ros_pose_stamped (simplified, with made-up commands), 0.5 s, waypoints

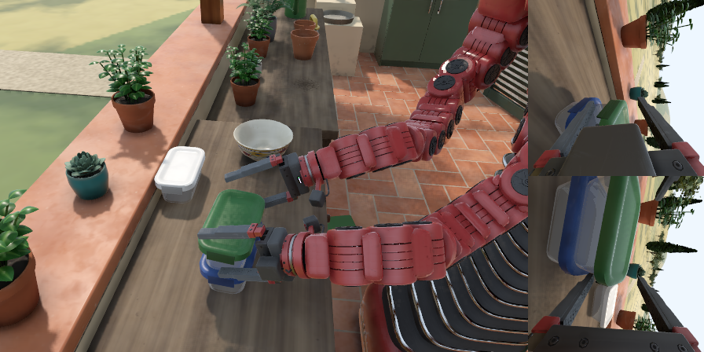R 726 287 126, 92 14 -38, 37 6 93, 80. L 743 455 127, 90 -23 -37, 36 -10 93, 80. Camera 638 890 632, 5 -80 -60, -100 -9 3
right_pose: {position: {x: 0.7264, y: 0.2873, z: 0.1263}, orientation: {x: 0.540, y: 0.630, z: 0.421, w: 0.366}}
right_gripper: {position: 0.0800}
left_pose: {position: {x: 0.7432, y: 0.4554, z: 0.1272}, orientation: {x: 0.656, y: 0.504, z: 0.345, w: 0.443}}
left_gripper: {position: 0.0800}

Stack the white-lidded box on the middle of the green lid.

right_pose: {position: {x: 0.7109, y: 0.2515, z: 0.1884}, orientation: {x: 0.539, y: 0.631, z: 0.423, w: 0.365}}
left_pose: {position: {x: 0.7326, y: 0.4771, z: 0.1896}, orientation: {x: 0.655, y: 0.505, z: 0.343, w: 0.445}}
